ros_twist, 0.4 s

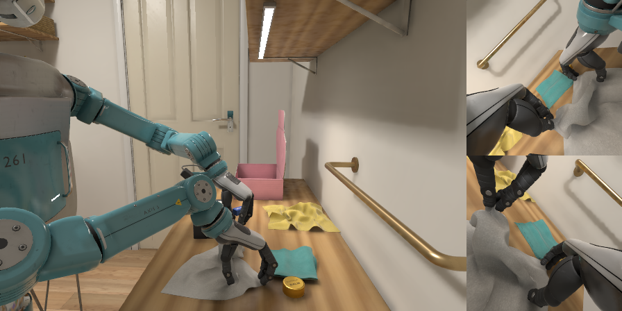R 593 -5 15, 2 0 -100, 97 23 2, 52, tips 15 13 124, 21 80 125, 4 80 125. L 566 139 68, 0 0 -100, -98 20 0, 0, tips 15 -39 125, 22 -50 126, 4 -46 125. Base. Camera 600 -537 378, -7 98 -19, 100 7 0

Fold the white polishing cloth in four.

right_twist: {linear: {x: 0.000, y: 0.000, z: 0.000}, angular: {x: 0.00, y: 0.00, z: 0.00}}
right_gripper: {position: 0.038}
right_thumb: {thumb_x: 0.002, thumb_y: 0.016, thumb_z: 0.000}
right_index: {index_x: 0.000, index_y: -0.015, index_z: 0.000}
right_middle: {middle_x: 0.000, middle_y: -0.021, middle_z: 0.000}
left_twist: {linear: {x: 0.000, y: 0.000, z: 0.000}, angular: {x: 0.00, y: 0.00, z: 0.00}}
left_gripper: {position: 0.000}
left_thumb: {thumb_x: 0.000, thumb_y: 0.000, thumb_z: 0.000}
left_index: {index_x: 0.000, index_y: 0.000, index_z: 0.000}
left_middle: {middle_x: 0.000, middle_y: 0.000, middle_z: 0.000}
cmd_vel: {linear: {x: 0.000, y: 0.000}, angular: {z: 0.000}}
